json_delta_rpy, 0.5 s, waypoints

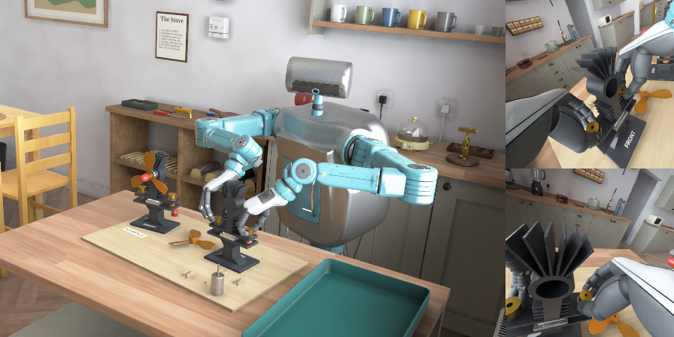R 559 129 127, 12 40 -91, 96 -28 0, 17, tips 15 31 124, 21 64 125, 4 63 124. L 523 237 127, -3 -33 -94, -100 9 0, 17, tips 16 -31 124, 21 -63 125, 4 -63 124. Base. Camera 1312 1338 707, -55 -78 -29, -83 56 7

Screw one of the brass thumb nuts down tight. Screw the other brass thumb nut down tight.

{"right": {"position": {"x": 1.0, "y": -1.1, "z": 0.4}, "rotation": {"roll": 0.0, "pitch": 0.0, "yaw": -7.0}, "grip": 0.25, "thumb": {"thumb_x": -0.4, "thumb_y": -3.3, "thumb_z": -0.5}, "index": {"index_x": 0.3, "index_y": 3.4, "index_z": 0.1}, "middle": {"middle_x": 0.0, "middle_y": 3.3, "middle_z": 0.2}}, "left": {"position": {"x": 0.3, "y": 0.5, "z": 1.0}, "rotation": {"roll": -0.4, "pitch": -0.3, "yaw": -6.0}, "grip": 0.24, "thumb": {"thumb_x": 0.2, "thumb_y": 4.0, "thumb_z": 0.5}, "index": {"index_x": 0.7, "index_y": -3.6, "index_z": 0.4}, "middle": {"middle_x": -0.1, "middle_y": -2.4, "middle_z": 0.4}}, "base": {"forward": 0.1, "left": 0.0, "turn_left": 0.0}}
